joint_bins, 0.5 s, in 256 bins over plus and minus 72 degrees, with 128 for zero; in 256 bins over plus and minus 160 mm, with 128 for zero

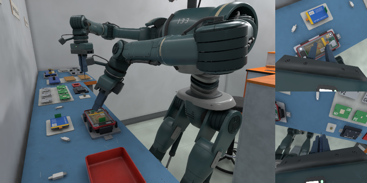R joints 100 55 -91 106 -82 96 -156, 443 -254 157, -1 0 -100, 45 -89 0, 9. L joints 84 36 -93 117 -119 65 48, 457 36 72, 39 -31 -87, -62 -78 0, 26. Torso joints 377. Base. Camera 592 629 290, -42 -86 -28, -90 44 -2

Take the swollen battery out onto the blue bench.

128 128 128 128 128 128 128 0 126 126 130 134 114 159 186 61 127 128 128 128
